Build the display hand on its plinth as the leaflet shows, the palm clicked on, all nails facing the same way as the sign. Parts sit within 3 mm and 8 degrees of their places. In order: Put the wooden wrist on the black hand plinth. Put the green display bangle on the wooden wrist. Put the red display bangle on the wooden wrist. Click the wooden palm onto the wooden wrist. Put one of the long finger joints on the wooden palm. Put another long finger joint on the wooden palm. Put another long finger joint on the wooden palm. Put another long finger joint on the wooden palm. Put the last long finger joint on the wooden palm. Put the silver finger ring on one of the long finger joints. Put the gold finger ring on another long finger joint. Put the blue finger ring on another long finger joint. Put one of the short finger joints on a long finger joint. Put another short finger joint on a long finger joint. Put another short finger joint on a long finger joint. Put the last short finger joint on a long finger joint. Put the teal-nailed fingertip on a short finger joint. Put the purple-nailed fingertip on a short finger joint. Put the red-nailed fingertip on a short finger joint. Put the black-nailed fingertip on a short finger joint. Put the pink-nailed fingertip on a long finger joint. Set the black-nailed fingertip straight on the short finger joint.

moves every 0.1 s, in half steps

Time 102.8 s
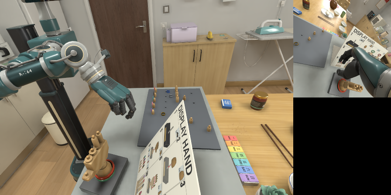C534 R471583349500600502591501459026t514527625i524567626m506567625r490540566l479539560e372546328

R561526582
R561524582
R561526582500502500500
R561526582
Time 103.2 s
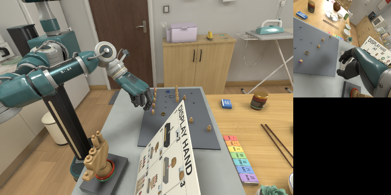C534 R485589367500600501591500458026t514527625i524567626m506567625r490540566l479539560e395551329

R561526582498502499500e601520527
R560526581498502499500
R560524581498502499500
R560528581
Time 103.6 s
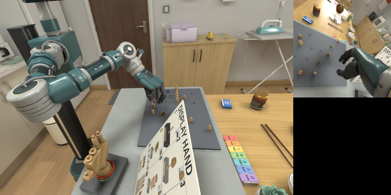C534 R499595384500600501590500456026t514527625i524567626m506567625r490540566l479539560e417556336

R561526582500502500500
R560526581
R560526581498502499500e577516564
R560526581e573512569
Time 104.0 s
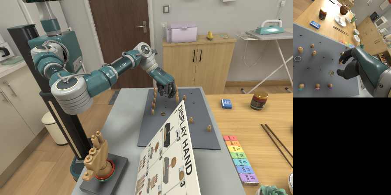C534 R512602401499600501589501455026t514527625i524567626m506567625r490540566l479539560e436560349

R560526581498502499500
R557530578
R555530574
R541538557
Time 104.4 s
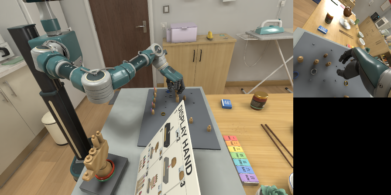C534 R526608417499600500589501454026t514527625i524567626m506567625r490540566l479539560e449564365

R521544531
R506534511
R500514503
hold
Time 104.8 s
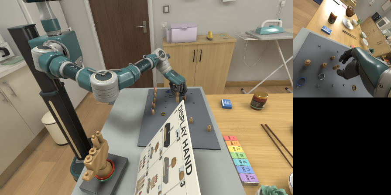C534 R529615421500600500589500454026t514527625i524567626m506567625r490540566l479539560e451567370

hold
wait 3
R496496502
hold
hold
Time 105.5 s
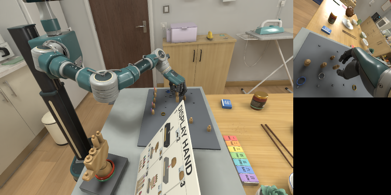C534 R529615421500600500589500454026t514527625i524567626m506567625r490540566l479539560e451567370

hold
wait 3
R499520502
R499542502e497512503
R497546500
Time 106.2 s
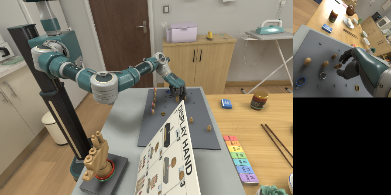C534 R529621421500600500589500454026t514527625i524567626m506567625r490540566l479539560e451569370

R497536500
R497522503
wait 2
R497498500
Rt501505500i500496500m500497500
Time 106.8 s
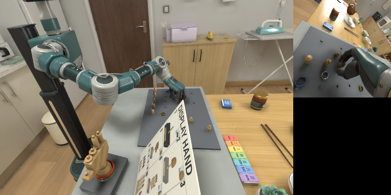C534 R529625421500600500589500454026t514527625i524567626m506567625r490540566l479539560e451571370

Rt501507500i500494500m500495500
Ri500494500
Rt500506500i500494500m500495500
Rt500505500i500494500m500495500
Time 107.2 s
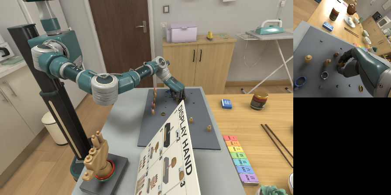C534 R529625421500600500589500454013t515533625i524561626m506562625r490540566l479539560e451571370

Rt500501499i500497499m500495500
Rt500504499i500497499m500500499
Rt501509497i499496498m500499498r500500498l500500499
Rt501511497m500499499r500500497l501500497
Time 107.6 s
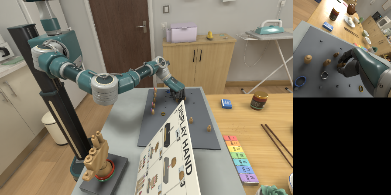C534 R529625421500600500589500454010t515534625i524559626m506560625r490540566l479539559e451571370

Rt501509497
Rt501508498i499495499r500500497l501501497
Rt501507498m500497499r500500497l501500497
Ri499494498l500500498
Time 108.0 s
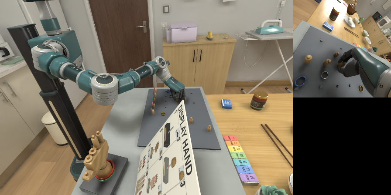C534 R529625421500600500589500454009t515536624i524560626m506561625r490540562l479539556e451571370

R499496502r500500497l500500498
R497480500
R493460496
R478448476r499501498l500501499
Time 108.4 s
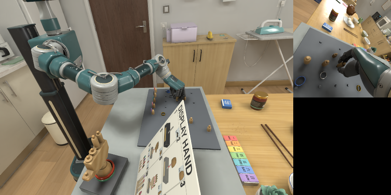C534 R528621421500600500589500454009t515535624i524559626m506560625r491540559l479539554e450569369

R461444453
R446448434
R438454425t502509497m500497498r500501499l500501499e443472422
R435460422t502510497i498494498m500496498
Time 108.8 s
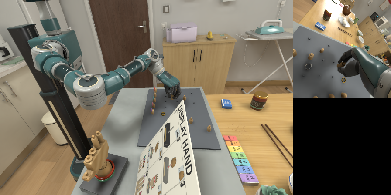C534 R518610407501600500589500454009t515536624i524559626m506560625r490541558l478541552e441564355

R433460421497500500500i498493498r500501499l500501499
R435458420t502510497r500501499l500501499
R436458421
R436460421500500500500r500501499
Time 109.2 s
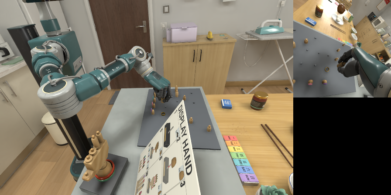C534 R504601390501600499589499454009t515536624i524560626m506560624r490542557l478542551e425559341

R435460420
R435460420t502509498i499494498m500497499
R435458422t502507498m500498499
R435458422
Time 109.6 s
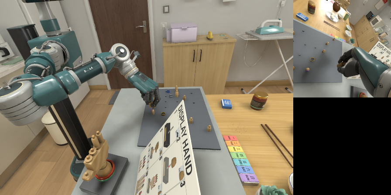C534 R490592372501600499589498454009t515536625i524560626m506560625r490543556l478542551e404553331

R435458420498500499500r500500501l501499501
R435458420t501508498m500498500
R433460421
R435460420
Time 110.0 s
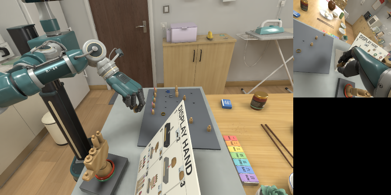C534 R476584355502600498589497454009t515535625i524559626m506560625r490543557l479541552e380548327

R435460420e403490506
R435458420
R435462420
R432470420497500500500
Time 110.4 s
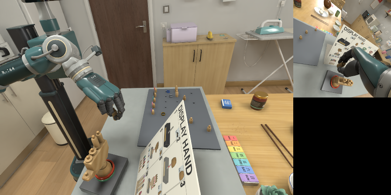C534 R462575337502600498589497455009t515535625i524559626m506560625r490543557l479541552e360546330

R433480418
R438504425e429506523
R447532436
R467550461t502509497
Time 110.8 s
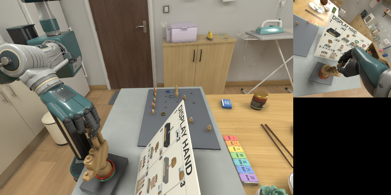C534 R449576320502600497589497455009t515535625i524559626m506560625r490543557l479541552e345546335

R488552487t502510497m500497498r500500499
R500532500t502509497l500501499
Rt501507498m500498499
R500500503
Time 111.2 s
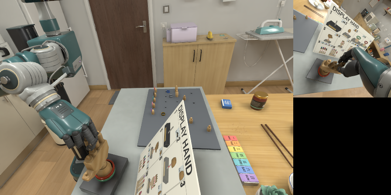C534 R447583318502600497589497454009t515536624i524560626m506560625r490543557l478542551e342546336

Rr500500501l500499501
R500500503
hold
R502500504
R502500504
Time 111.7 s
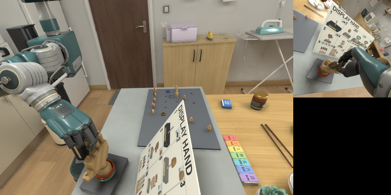C534 R447583318502600497589497454009t515535624i524560626m506560625r490543558l478541552e342546336

hold
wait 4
R500500503503500500500
R502502504506500500500
R502504501507500501500
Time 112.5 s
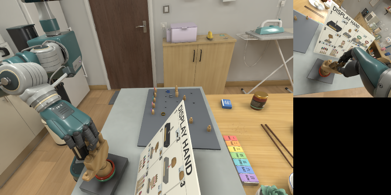C534 R448584319502600499589498454009t515535624i524560626m506560625r490543558l478541552e343546336

R501506498
R500506500
R500506500
R500506500
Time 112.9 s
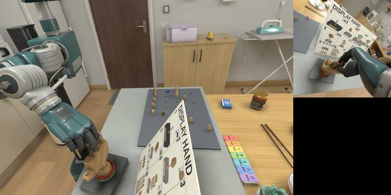C534 R448585318502600501589499454009t515535624i524560626m506560625r490543558l478541552e343546336

R500506503
R500504503
R500504503
R500506503
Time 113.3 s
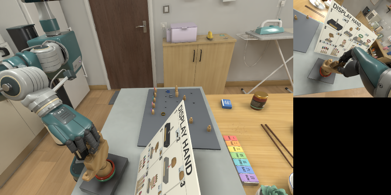C534 R448586318502600501589499454009t515535624i524559626m506560625r490543558l478541552e343546336

R500506503
R500504503
R500504503
R500504503
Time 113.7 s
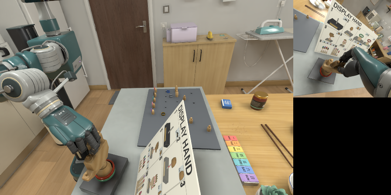C534 R448587318502600501589499454009t515535625i524559626m506560625r490543558l478541552e343546336

R500498503
Rt502508498i499494498r499500499
Rl501501499
R500500503
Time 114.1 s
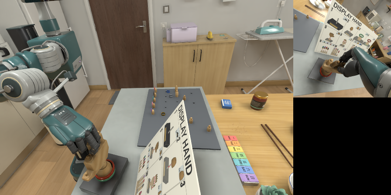C534 R448587318502600501589499454009t515535625i524559626m506560625r490543557l478541552e343546336

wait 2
Rt502507498i499495498
Rt501502500i500498500m500499500
Rt500499500i500501500m500501500
Rt500499500i500501500m500502500
Rt500498500i500502500m500502500
Rt500498500i500503500m500503500
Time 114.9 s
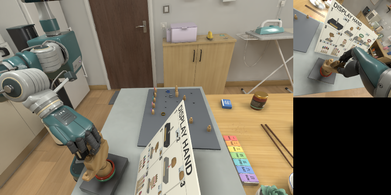C534 R448587318502600501589499454013t515533625i525561626m506562625r489543557l478542551e343546336

Rt500493500i500506500m500506500r500499501l500499501
Rm500504500r500498503l500500503
Rt500496500i499503500r501497504l500499504
Rr500499506l501497504
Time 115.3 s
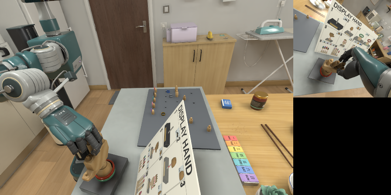C534 R448587318502600501589499454024t515527625i524567626m506566625r490540560l478541555e343546336

Rl501498504
Rr500501503l501499504
Rr500500502
Rr500500502
Rl500500501
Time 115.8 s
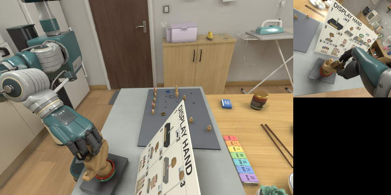C534 R448587318502600501589499454024t515527625i524567626m506566625r490540565l479539559e343546336

R499496502t500499500i500501500m500501501r500500501
R499476502
R500456506m500501500
R513444522
